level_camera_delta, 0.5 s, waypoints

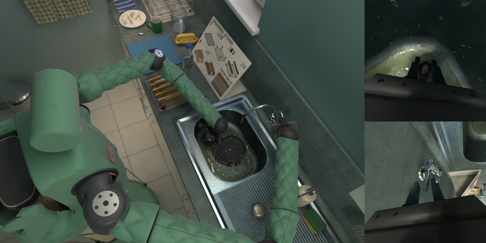R 505 1100 622, 22 64 74, -95 31 1, 28. L 151 1387 667, -28 95 12, 40 0 92, 27. Base. Camera 2140, 0 87 49, 100 0 0

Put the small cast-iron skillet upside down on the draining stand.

R504500501500500499499 L500501500500500500473 B500500500
